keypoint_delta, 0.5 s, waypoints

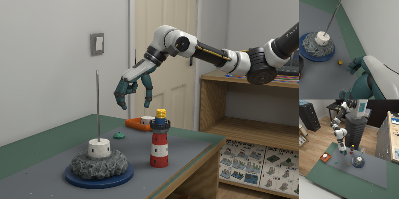R -41 267 1100, 0 100 1, -96 0 -28, 54, tips 15 12 124, 23 82 125, 6 81 125, -10 40 66, -22 39 60. Base. Camera 1268, 0 22 97, 100 -1 0

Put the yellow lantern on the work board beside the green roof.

R571449372505499500496500497t500500500i500500500m500500500r500500500l500500500 B500500500
